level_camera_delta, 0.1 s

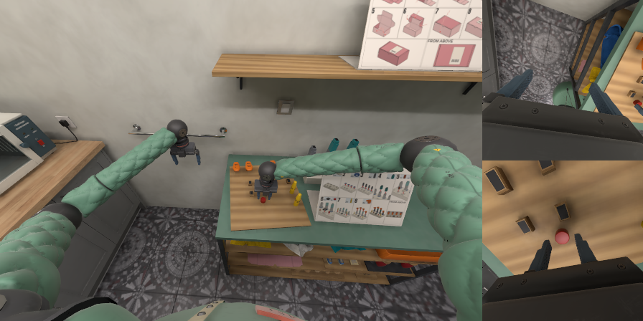R 123 768 503, 0 100 0, 100 0 -5, 46. L -284 631 631, 0 100 0, 100 0 0, 110. Base. Camera 1637, 0 70 71, 100 0 0

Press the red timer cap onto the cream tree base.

R500500500500500500500 L500500500 B500500500
